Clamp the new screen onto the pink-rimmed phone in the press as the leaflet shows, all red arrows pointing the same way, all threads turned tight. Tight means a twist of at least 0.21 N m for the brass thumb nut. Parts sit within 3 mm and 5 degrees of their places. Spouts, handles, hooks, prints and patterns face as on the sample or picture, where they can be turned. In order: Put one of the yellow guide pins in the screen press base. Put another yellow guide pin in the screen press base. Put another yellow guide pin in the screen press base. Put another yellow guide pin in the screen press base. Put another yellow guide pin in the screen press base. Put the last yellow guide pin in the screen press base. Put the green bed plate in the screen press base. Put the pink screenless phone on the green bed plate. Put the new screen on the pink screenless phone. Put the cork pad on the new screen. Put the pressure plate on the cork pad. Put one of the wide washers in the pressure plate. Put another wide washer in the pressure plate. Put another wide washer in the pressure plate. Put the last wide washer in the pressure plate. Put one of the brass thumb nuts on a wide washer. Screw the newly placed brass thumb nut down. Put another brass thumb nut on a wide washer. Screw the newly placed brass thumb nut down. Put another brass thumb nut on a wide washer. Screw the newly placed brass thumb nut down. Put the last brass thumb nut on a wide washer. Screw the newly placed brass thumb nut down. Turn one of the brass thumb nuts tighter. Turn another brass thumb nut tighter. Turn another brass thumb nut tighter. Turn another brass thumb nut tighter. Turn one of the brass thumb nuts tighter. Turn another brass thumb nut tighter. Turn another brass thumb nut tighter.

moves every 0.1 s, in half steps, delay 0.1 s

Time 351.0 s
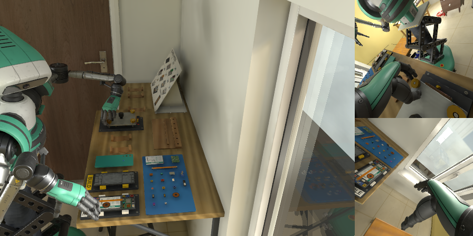C529 R434683430500600499599500513096t515488623i521606624m504606625r487607622l472604602e360701416 L418714623500600499537501593037t515479624i524427625m507427625r490459565l479461559e349661656

L498498502498408500500r500501501
L498498500498406500500
L500498500498406500500
L500500500498406500500
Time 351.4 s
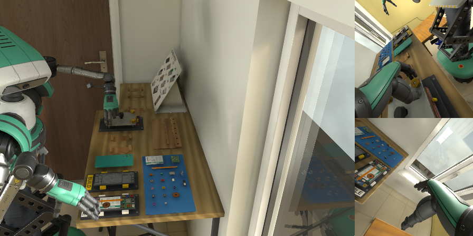C529 R433683430500600499599500513096t515488623i521606624m504606625r487607622l472604602e360701416 L418714624500600499476501597036t515479624i524427625m507427625r490460566l478461559e334652656

L500498500500406500500e437452477
L500498500500406500500
L500498500500416500500
L498498498498428500500
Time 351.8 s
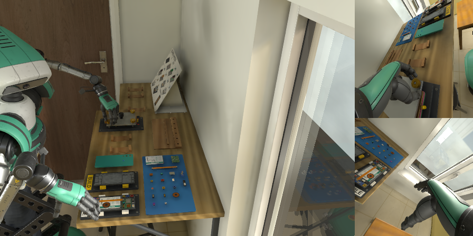C529 R433683430500600499599500513096t515488623i521606624m504606625r487607622l472604602e360701416 L418714624500600499420500560036t515479624i524427625m507427625r490460566l478461559e321642652

L500498496498440500500
L500498496498462500500
hold
L500500502
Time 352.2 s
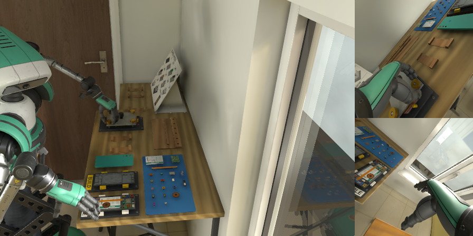C529 R433683430500600499599500513096t515488623i521606624m504606625r487607622l472604602e360701416 L418714623500600499402500522036t515479624i524427625m507427625r490460566l478461559e319633649

hold
hold
hold
L500502500t500496500i500505500m500505500
hold
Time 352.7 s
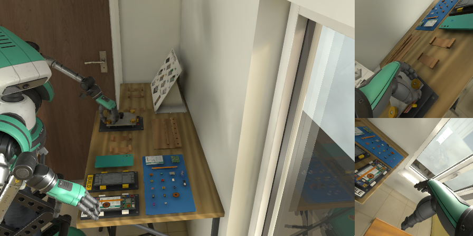C529 R433683430500600499599500513096t515488623i521606624m504606625r487607622l472604602e360701416 L418714624500600499402500521036t515479624i524427625m507427625r490460566l478461559e319633649

Lm500506500
Lt500497500i500505500m500506500
Lt500497500i500505500m500506500
Lt500497500i500505500m500506500
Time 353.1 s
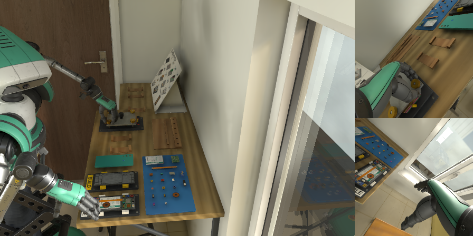C529 R433683430500600499599500513096t515488623i521606624m504606625r487607622l472604602e360701416 L418714624500600499402500521025t515474624i524434625m507435626r490460566l478461559e319633649

Lt500497500i500505500m500501499
L498500500500502500500t500497499i499502499m500503498
L498500500500510498500t501486496i499506498m499508496r500499498l501499498
L500500502500522498500t502476492i498511496m499514495r500500497
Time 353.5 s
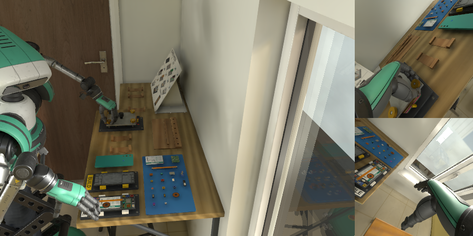C529 R434683430500600499599500513096t515488623i521606624m504606625r487607622l472604602e360701416 L418714623500600499402500522022t515473624i524437625m507436625r490460566l478461559e319633649

L500500502500532500500t502474491i498513496m499515494l501500497
L500498502502536500500i498513495r500500497l501500497
L500498502502534500500t500475491i498514495r500500497
L500500502500530500500t498475491r500500497l500500498
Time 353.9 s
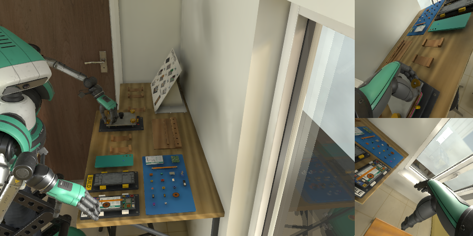C529 R434683430500600499599500513096t515488623i521606624m504606625r487607622l472604602e360701416 L418715624500600499410501543018t519471624i524437625m506438625r490460563l479461556e319636650

L500500502500526500500r500500497l500500498
L498500502500522500500
L498500502500520500500t494475491r500499497l500499498
L500500500500518500500
